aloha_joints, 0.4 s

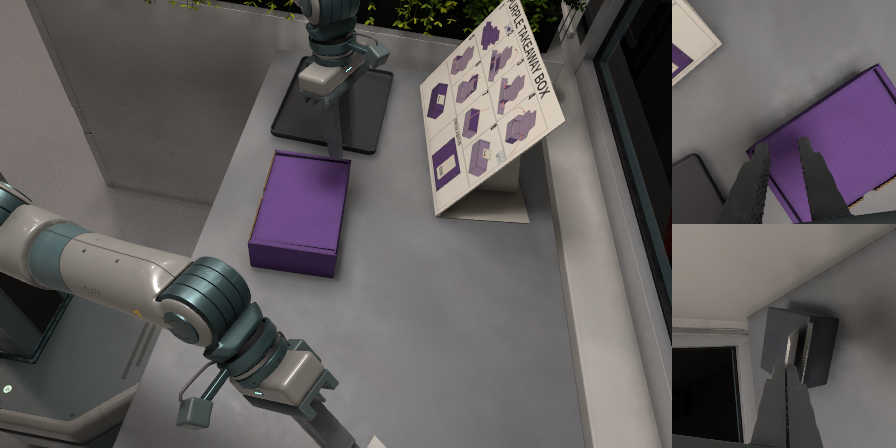R joints 22 -5 16 88 -20 -56 101, 767 -380 958, 71 -34 -62, -56 26 -79, 0. L joints 52 25 -62 88 51 -88 28, 669 124 965, 16 -7 -99, -40 -91 0, 30. Torso joints 918. Base. Camera 721 -516 1565, -4 61 -79, 99 16 7
[0.912, 0.430, -1.085, 1.529, 0.883, -1.537, 0.494, 0.24, 0.384, -0.095, 0.272, 1.531, -0.351, -0.979, 1.756, 0.00, 0.918, 0.000, 0.000, 0.000]

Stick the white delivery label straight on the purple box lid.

[0.912, 0.429, -1.085, 1.529, 0.883, -1.537, 0.494, 0.24, 0.296, -0.169, 0.141, 1.740, -0.452, -1.124, 1.831, 0.00, 0.919, 0.000, 0.000, 0.000]
